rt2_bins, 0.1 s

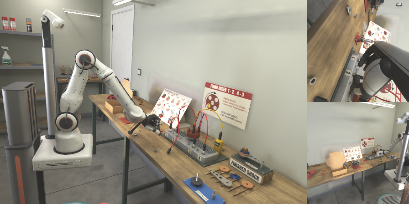R 642 76 101, 80 -13 -58, 10 99 -7, 17, tips 24 40 155, 24 94 156, 9 62 105, -14 57 94, -31 55 84. Base. Camera 229 -1130 681, 26 93 -27, 96 -25 8

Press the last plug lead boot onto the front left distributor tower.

0 123 112 128 128 135 131 223 128 128 128 128 128 128 128 128 128 128 128 128 128 128 128 128 128 128
